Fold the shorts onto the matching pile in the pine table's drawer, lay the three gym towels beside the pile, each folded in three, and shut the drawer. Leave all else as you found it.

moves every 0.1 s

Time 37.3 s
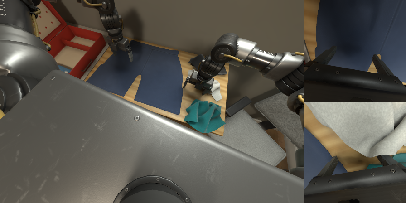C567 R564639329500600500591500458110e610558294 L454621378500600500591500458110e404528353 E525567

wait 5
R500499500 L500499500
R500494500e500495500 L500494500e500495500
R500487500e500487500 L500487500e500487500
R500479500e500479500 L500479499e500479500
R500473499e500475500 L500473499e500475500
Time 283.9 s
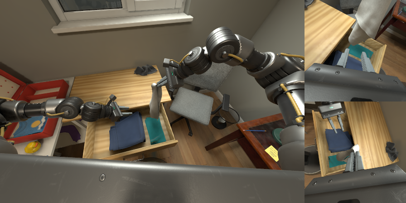C554 R508595346439577521482461590004e608555319 L464638332563566540553500415037e360574292 E503554

hold
hold
hold
hold
hold
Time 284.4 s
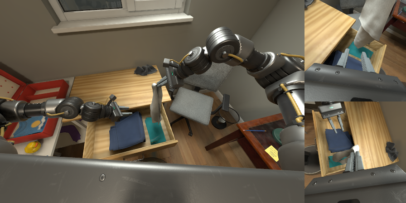C554 R508595346439577521482461590004e608555319 L464638332563566540553500415037e360574292 E503554

hold
hold
hold
hold
hold
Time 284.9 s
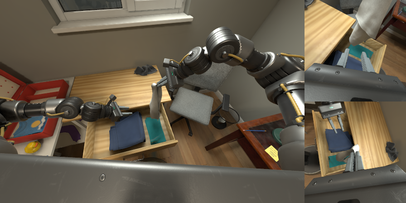C554 R508595346439577521482461590004e608555319 L464638332563566540553500415037e360574292 E503554

hold
hold
hold
hold
hold
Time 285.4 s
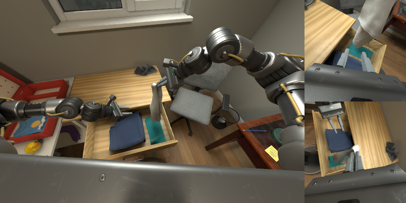C554 R508595346439577521482461590004e608555319 L464638332563566540553500415037e360574292 E503554

hold
hold
hold
hold
hold
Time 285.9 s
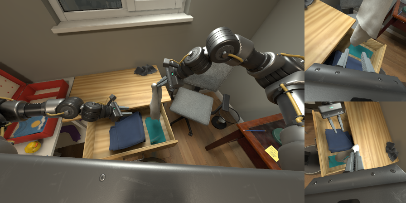C554 R508595346439577521482461590004e608555319 L464638332563566540553500415037e360574292 E503554

hold
hold
hold
hold
hold
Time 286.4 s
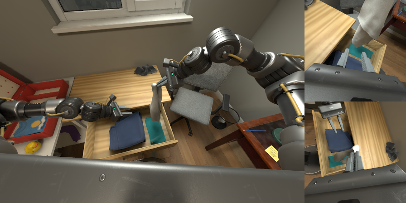C554 R508595346439577521482461590004e608555319 L464638332563566540553500415037e360574292 E503554

hold
hold
hold
hold
hold
